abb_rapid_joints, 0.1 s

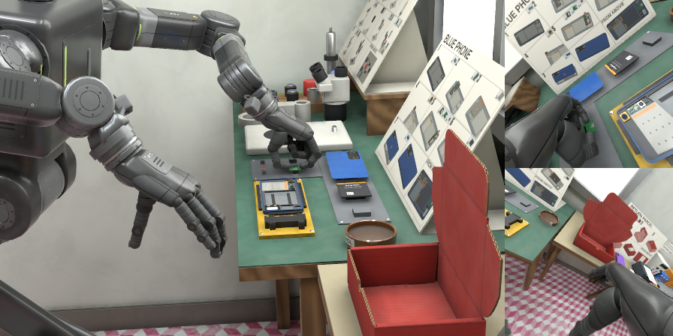R joints 41 110 -43 134 -112 42 -133, 375 -391 868, 0 0 -100, 100 0 0, 96, tips 15 -12 123, 21 106 124, 4 106 125, -13 107 122, -28 104 102. L joints 80 50 -91 122 34 -82 90, 476 183 757, 0 0 -100, -98 -20 0, 7, tips 17 -31 106, 18 -62 107, 7 -44 69, -9 -40 61, -21 -40 55. Torso joints 193. Base. Camera 649 -1332 1329, -16 92 -35, 99 15 -5
T_ROB_R: MoveAbsJ [40.5,109.9,-43.0,134.1,-111.6,42.3,-133.4], vmax, fine, tool0;
T_ROB_R: g_MoveTo 96.0;
T_ROB_R: Set_thumb [15.0,-12.0,123.1];
T_ROB_R: Set_index [21.1,105.6,124.2];
T_ROB_R: Set_middle [4.0,106.3,125.3];
T_ROB_R: Set_ring [-12.5,106.7,121.6];
T_ROB_R: Set_little [-28.1,104.4,102.2];
T_ROB_L: MoveAbsJ [79.6,49.8,-90.8,122.2,34.2,-81.9,89.9], vmax, fine, tool0;
T_ROB_L: g_MoveTo 7.1;
T_ROB_L: Set_thumb [17.3,-30.7,106.1];
T_ROB_L: Set_index [17.9,-61.6,107.5];
T_ROB_L: Set_middle [6.6,-43.9,68.5];
T_ROB_L: Set_ring [-9.4,-40.2,60.7];
T_ROB_L: Set_little [-20.8,-39.9,55.1];
Set_torso [192.5];
Set_base [0.0,0.0,0.0];

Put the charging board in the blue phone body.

T_ROB_L: MoveAbsJ [79.7,49.8,-90.8,122.2,34.2,-81.9,89.8], vmax, fine, tool0;
T_ROB_L: g_MoveTo 3.5;
T_ROB_L: Set_thumb [17.4,-31.9,105.4];
T_ROB_L: Set_index [18.2,-58.0,106.3];
T_ROB_L: Set_middle [6.6,-43.9,66.6];
T_ROB_L: Set_ring [-10.4,-40.2,58.1];
T_ROB_L: Set_little [-20.8,-39.8,53.4];
Set_base [0.1,-0.1,0.0];
